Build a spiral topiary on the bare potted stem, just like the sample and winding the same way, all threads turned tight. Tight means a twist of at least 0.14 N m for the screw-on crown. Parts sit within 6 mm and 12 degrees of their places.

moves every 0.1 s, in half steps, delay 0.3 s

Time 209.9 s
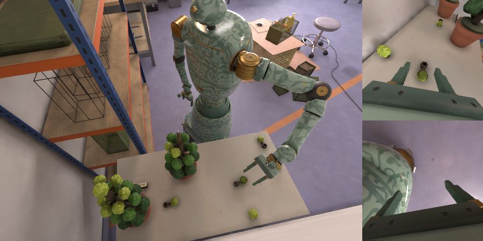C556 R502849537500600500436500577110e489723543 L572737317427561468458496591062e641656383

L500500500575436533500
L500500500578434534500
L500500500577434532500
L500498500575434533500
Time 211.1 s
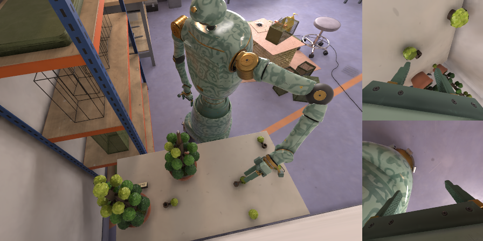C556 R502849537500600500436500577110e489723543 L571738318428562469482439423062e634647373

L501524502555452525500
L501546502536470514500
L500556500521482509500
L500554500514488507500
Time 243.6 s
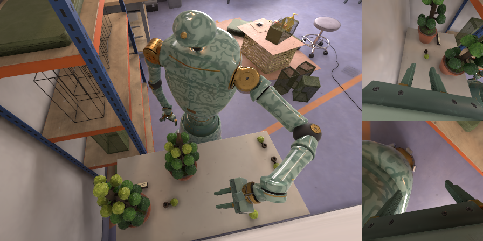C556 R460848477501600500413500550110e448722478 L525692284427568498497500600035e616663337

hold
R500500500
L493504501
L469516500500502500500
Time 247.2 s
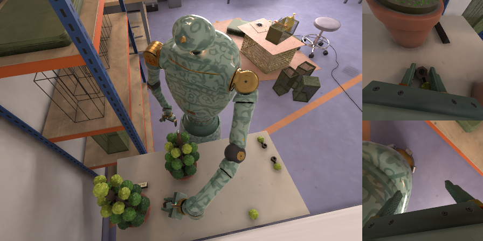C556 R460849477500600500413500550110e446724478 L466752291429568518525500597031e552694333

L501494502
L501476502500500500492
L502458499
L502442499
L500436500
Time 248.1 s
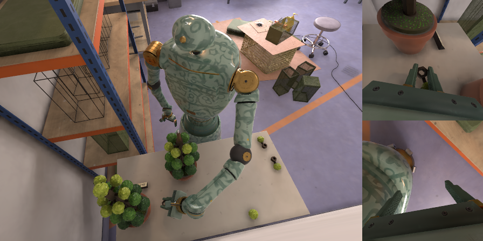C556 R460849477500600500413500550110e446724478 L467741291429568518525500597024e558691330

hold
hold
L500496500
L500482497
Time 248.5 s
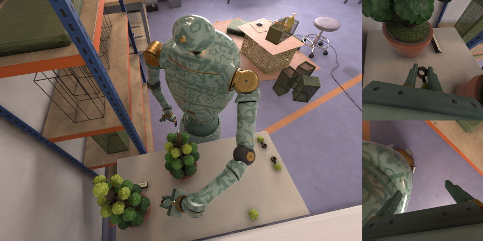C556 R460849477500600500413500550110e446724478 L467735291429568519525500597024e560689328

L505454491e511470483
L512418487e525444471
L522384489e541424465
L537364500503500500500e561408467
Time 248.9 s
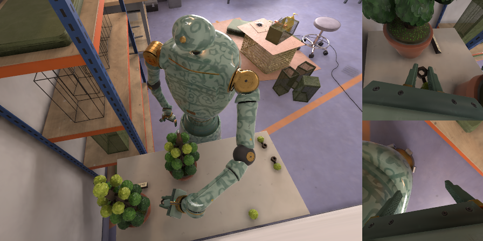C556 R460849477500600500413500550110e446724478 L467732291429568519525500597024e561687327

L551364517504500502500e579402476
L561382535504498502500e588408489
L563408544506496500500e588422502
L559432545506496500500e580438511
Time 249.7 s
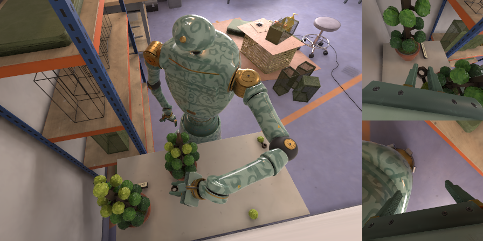C556 R460849477500600500413500550110e446724478 L486689298428567517521497598024e592654322

hold
hold
hold
R500496500 L500496500
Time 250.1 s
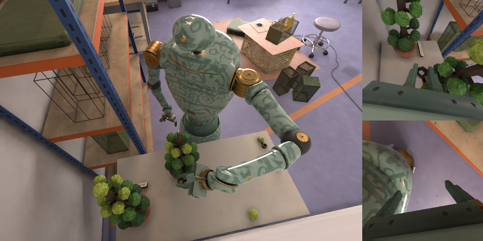C556 R460849477500600500413500550110e446724478 L490686302428567517519496598024e595652323

R499488498e498488504 L500486500e500496503
R497476497e503476503 L501472502498500501500e500486506
R499464498498500501500e503464503 L503458503e499474508
R500454500e492456506 L501450502e496466508
R500448500e483452511 L498446501e494464508
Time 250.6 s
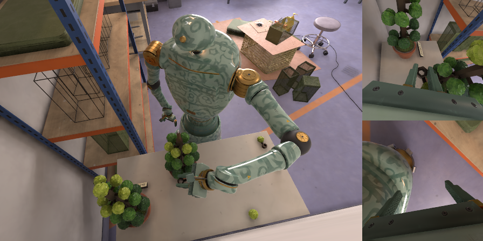C556 R460847477500600500413500550110e446721479 L490684302428567517520496598024e595650323

R500452497e489454509 L500452500e496464508
R500458500e498458504 L501458502e496466508
R500460500e503460503 L501460502e496466508
R500458500e500458503 L500458500e496464508
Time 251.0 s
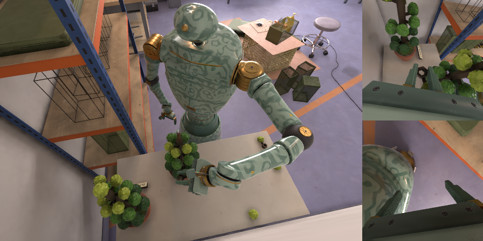C556 R459837476499600499413500550110e443711481 L490673302427567517520497598024e594642325

R501460502e503460500 L500462500e496464508
R500462500e506460500 L500462500e496464508
R502460499e504460502 L500462500e495464507
R501458502e500458503 L500458500e495462507
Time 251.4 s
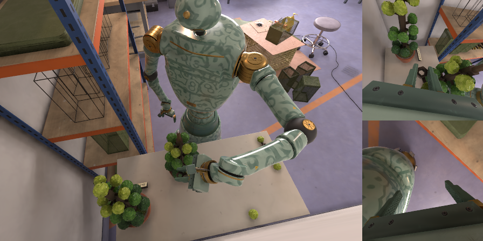C556 R459828476500600499413500550110e444702482 L490664302427566517520497598024e593635327

R500460503e501460502 L500460500e495464507
R501460502e503460500 L500462500e495466507
R501458502e501460502 L500462500e495466507
R501460502e503460500 L500462500e495466507
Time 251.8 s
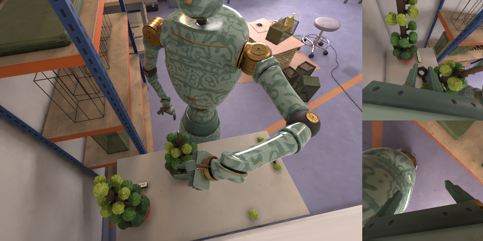C556 R459819477500600499413500550110e444694482 L490655302427567517520497598024e592627329

R501466502e512464495 L500468500e495470507
R501478502e518474490 L500480500e495478507
R500490503502500499500e512488493 Le497492503
hold
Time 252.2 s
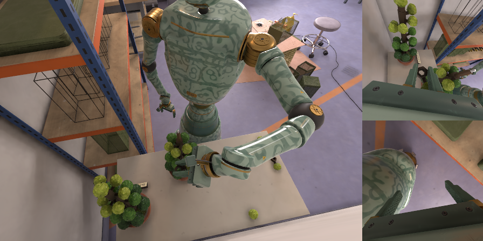C556 R460812477500600499413500550110e444687482 L490648302427567517520497598024e591621330

hold
hold
hold
L511486522500504500500
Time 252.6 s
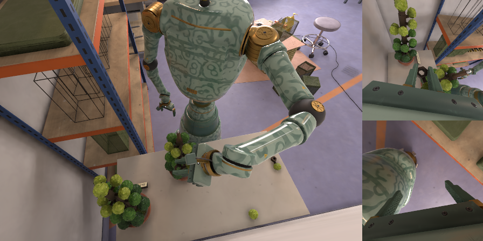C556 R460809477500600500413500550110e447684481 L490646302427567517520497598024e591619331

L523474546502508499500
L532468570499510498500
L537468587499512498500
L535468591499514498500
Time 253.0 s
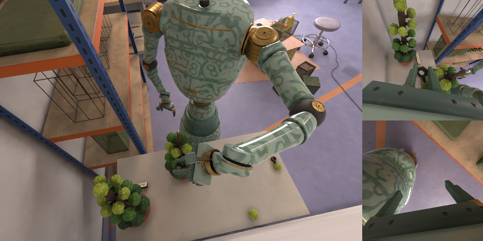C556 R460809477500600500413500550110e447683481 L490645303427567518521497598024e592618331

L528472586496514498500
L521480571496510498500
L515490555499506498500
L507496530
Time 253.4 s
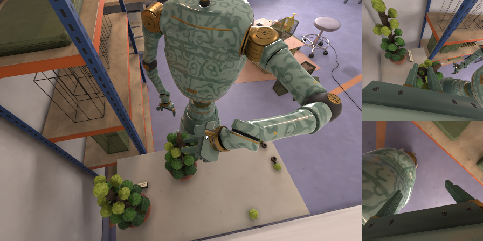C556 R460809477500600500413500550110e447683481 L499638322430568523529498596024e605614335

hold
L498498501
hold
hold
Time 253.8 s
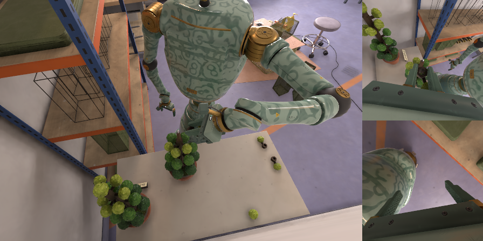C556 R460809477500600500413500550110e447683481 L501636332431569524533500594024e608613336

hold
L484500506
L469502510
L465504511
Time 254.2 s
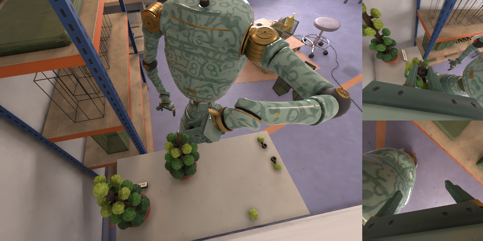C556 R460809477500600500413500550110e447683481 L501636332431569524533499594024e608613336

L468504511
L472504510
L474506509
L480510507e485498494
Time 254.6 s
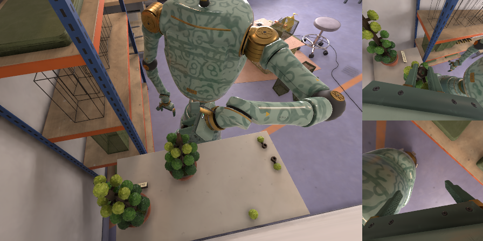C556 R460809477500600500413500550110e447683481 L494637334432569524533499594024e602614334

L488514505
L495518504
L500524503
L500524500
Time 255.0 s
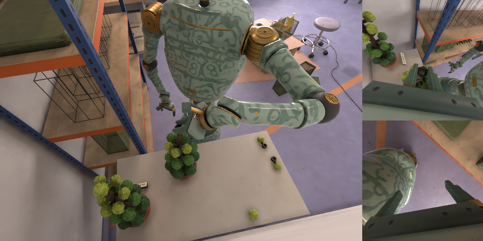C556 R460809477500600500413500550110e447683481 L490639335432569524533499594024e599614332

R500500500 L502526499
L500536500
L500542500
L501534502
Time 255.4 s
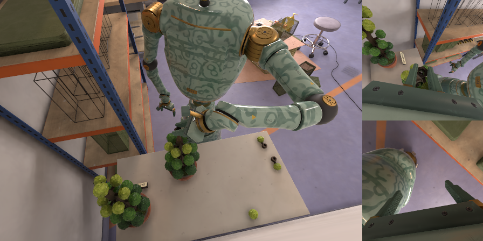C556 R460809477500600500413500550110e447683481 L490645335432569524533499594024e599617333

L501524502
L500524500
L500530500
L500526500
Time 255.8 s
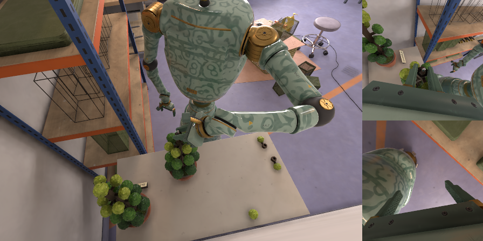C556 R460809477500600500413500550110e447683481 L490652336431569524533499594024e599620333

L500516500
hold
L501502502
hold
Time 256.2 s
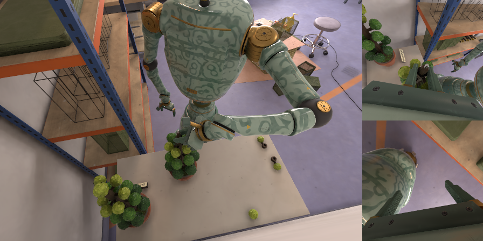C556 R460809477500600500413500550110e447683481 L490657335431569524533499594024e599622334

hold
L500502500500502500511
hold
hold
hold
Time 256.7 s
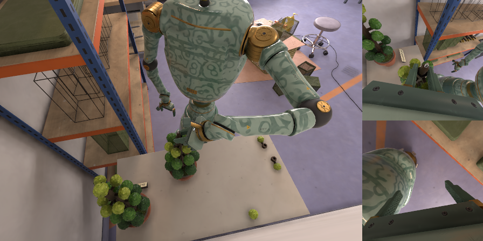C556 R460809477500600500413500550110e447683481 L490657335431568524533500594025e599623334

L509484498
L528460492
L538450473501498502500
L539458447504494505500
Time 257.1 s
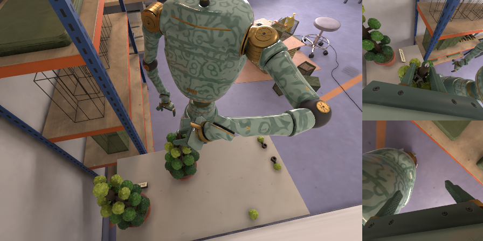C556 R460809477500600500413500550110e447683481 L490657335431568525534500594035e600622334

L536486425504494507500
L536524415498496510500
L537556422490502506500
L542580444479510500500
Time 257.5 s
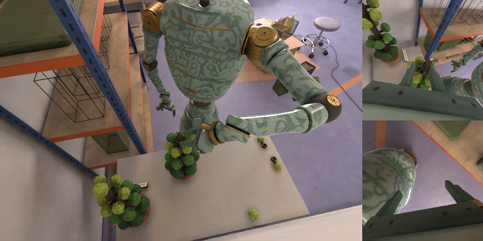C556 R460809477500600500413500550110e447683481 L497649327429566524531499595035e605619335

L545594470474516493500
L547602487471520490500
L547600500471522488500
L548600507472522485500
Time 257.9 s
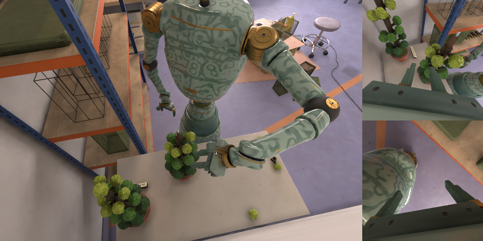C556 R460809477500600500413500550110e447683481 L507665312429568520537511592035e608625338

L552596512470520483500
L557594515470520483500
L564594520473518481500
L569590523475516479500
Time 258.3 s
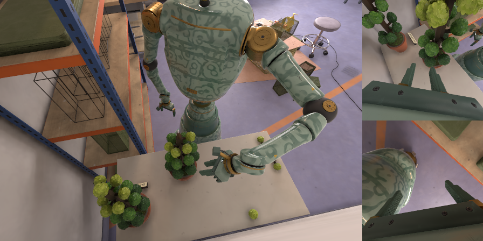C556 R460809477500600500413500550110e447683481 L517687313439578515553526581035e612630342

L575584523475514479500
L580578527479512478500
L584572531482508479500
L588566533484504477500
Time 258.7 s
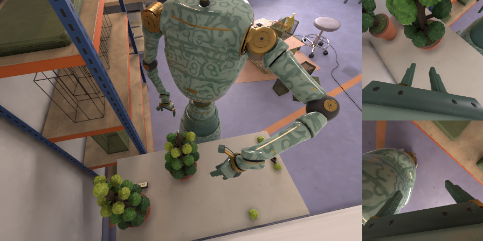C556 R460809477500600500413500550110e447683481 L532706317452588505567532567035e618632346

L591560536486504478500
L593554539490502479500
L595548545493500480500
L595542548496498480500
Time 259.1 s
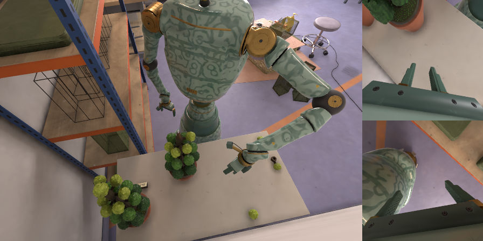C556 R460809477500600500413500550110e447683481 L551721324467594496575529560035e625631352

L595538554499496480500
L594532556500496482500
L593528561501494483500
L591524565504494486500
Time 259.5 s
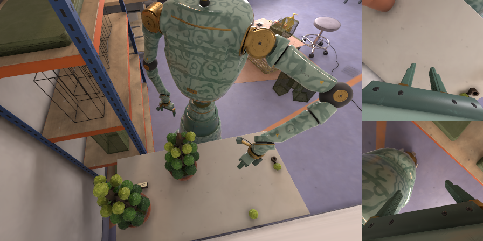C556 R460809477500600500413500550110e447683481 L572731334481598492577520560035e632628358

L590522570505492488500
L589518572505492488500
L584514575507490489500
L579510575508490491500
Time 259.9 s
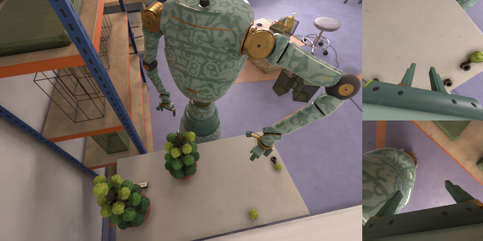C556 R460809477500600500413500550110e447683481 L592737348492599493576510564035e637623362

L568506568508490494500
L554502554505490496500
L534502537503494497500
L514500517
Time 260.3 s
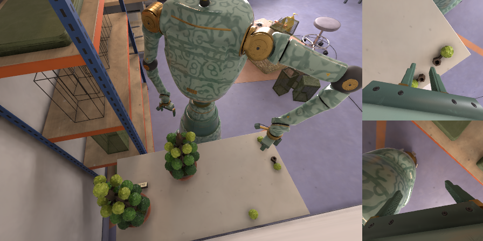C556 R460809477500600500413500550110e447683481 L609739363499600498572502570035e639618365

L504500505502498499500
hold
hold
L497526500
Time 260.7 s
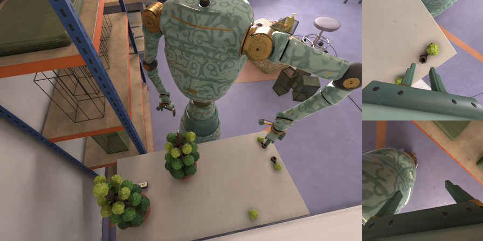C556 R460809477500600500413500550110e447683481 L614739368500600499570500572035e640617366

L498550501501500502500
L500558503
L498552501e484546490
L497540503
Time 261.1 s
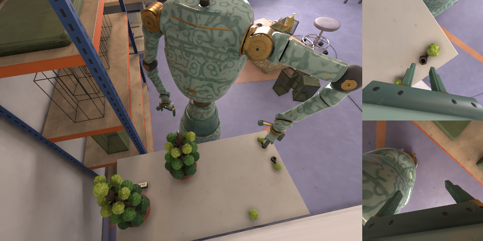C556 R460809477500600500413500550110e447683481 L613745368500600500569500572035e639622366

L499526498
L501514502
hold
hold
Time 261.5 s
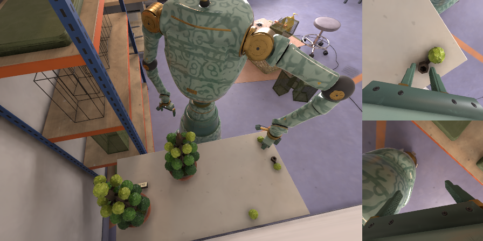C556 R460809477500600500413500550110e447684481 L613753368500600500569500572035e636629364

hold
L500500500500500500483
hold
hold
hold
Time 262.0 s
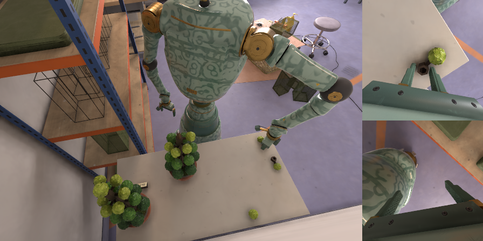C556 R460809477500600500413500550110e447684481 L613755368500600500569500572034e636631364

L498484501
L500454500500500500492
L490434488
L470426470
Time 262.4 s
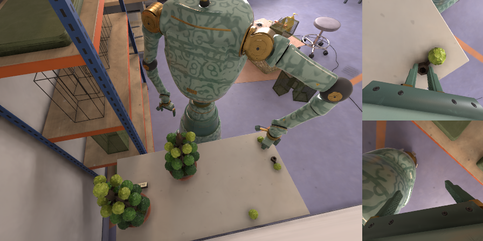C556 R460809477500600500413500550110e447684481 L613753368500600500569500572024e636630364

L451428455500504500500
L439432447500510500500
L434434446500512500500
L432434447500512500500
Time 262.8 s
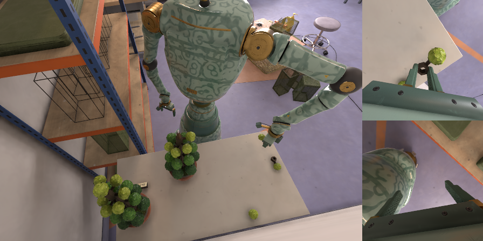C556 R460809477500600500413500550110e447684481 L608739363500600500570500572024e639618365

L431434449500514500500
L432432450500514500500
L430432454499514498500
L430432457499514498500
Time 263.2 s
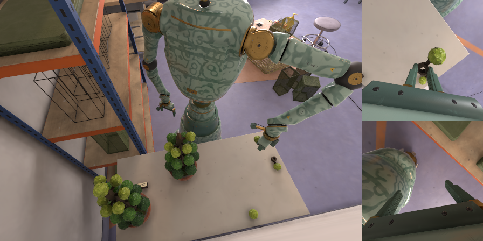C556 R460809477500600500413500550110e447684481 L595726353500600500575500566024e639615365

L428430461500512500500
L428430464500512500500
L426430465500514500500
L426428468500514500500
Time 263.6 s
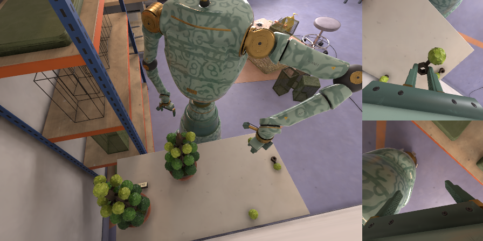C556 R460809477500600500413500550110e447684481 L578709343501600500582500557024e637616361

L426428471500512500500
L426428474500512500500
L425428477500512500500e448512450
L425430479500512500500
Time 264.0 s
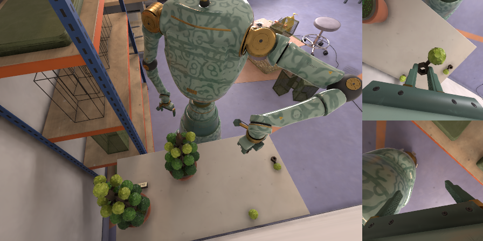C556 R460809477500600500413500550110e447684481 L562694336501600499588500548024e630622354

L425428482500512500500
L423428486501514502500
L422428488501514502500
L422430488500512500500
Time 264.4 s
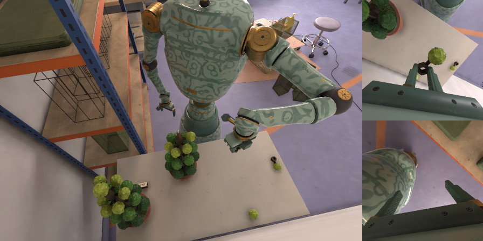C556 R460809477500600500413500550110e447684481 L546678331501600499592499540024e617623343

L421430490500512500500
L420430492501514502500
L418432493501514502500
L418434493501512502500
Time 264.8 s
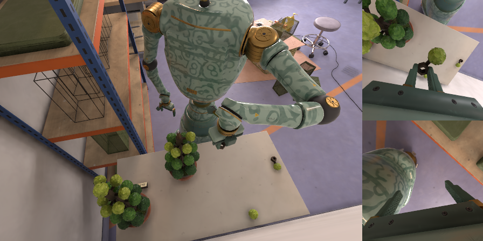C556 R460809477500600500413500550110e447684481 L531664329501600500595499531024e605621335

L420436494498512501500
L421440496498510501500e420446492
L429450497e432456497
L442460496
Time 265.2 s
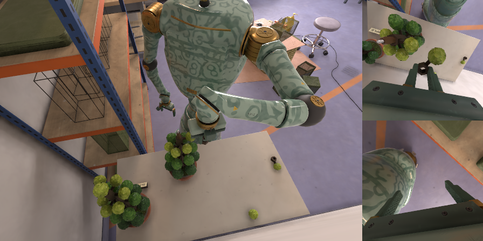C556 R460809477500600500413500550110e447684481 L513650328501600501598499522024e586612329

L463476497
L485488497
hold
hold
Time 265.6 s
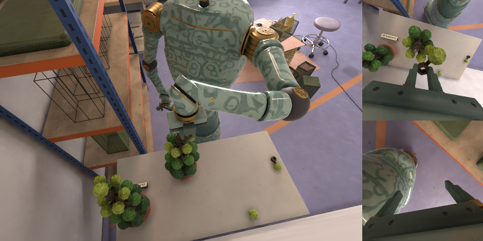C556 R460809477500600500413500550110e446684481 L499639327501600500598499519024e569602328

hold
L489500515
L478502529500502500500
L474502535e480480504
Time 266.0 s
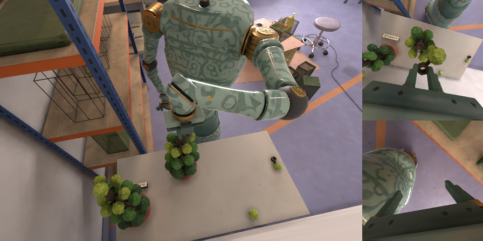C556 R460809477500600500413500550110e447684481 L498639327500600500598500519024e569602328

L476502531
L485506520
L492512512
L497518505
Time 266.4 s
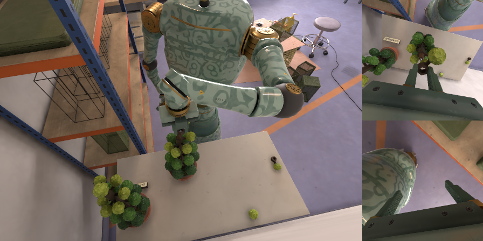C556 R460809477500600500413500550110e447683481 L493640333500600500598500518024e564599329

L498522501
L500526500
L502526499
L501534502
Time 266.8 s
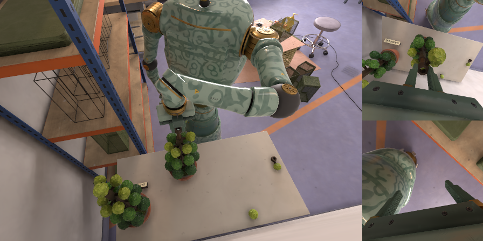C556 R460809477500600500413500550110e447683481 L492643335500600500598500518024e563601329

L501542502
L501540502
L501528502
L501514502
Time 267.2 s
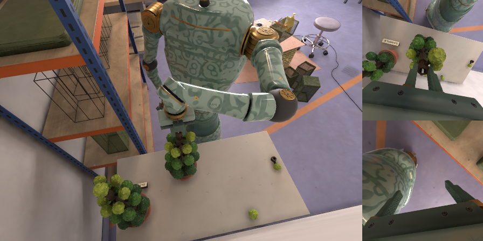C556 R460809477500600500413500550110e447683481 L492650334500600500598500518024e564604329

hold
hold
L501500502500500500511
hold
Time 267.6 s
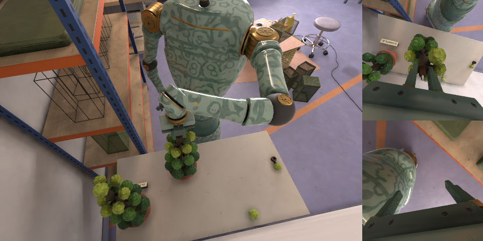C556 R460809477500600500413500550110e447683481 L492655334500600500598500518024e564608328

L500500500
hold
L500482500e500496500
L500452500
L512432498
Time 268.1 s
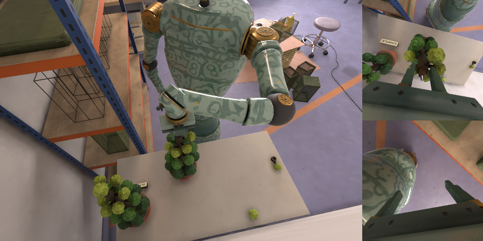C556 R460809477500600500413500550110e447683481 L492655334500600500598500518035e564608328

L532426494500498500500
L559452492500494500500
L586496490500492500500e584500500
L600530492502490499500e596526503
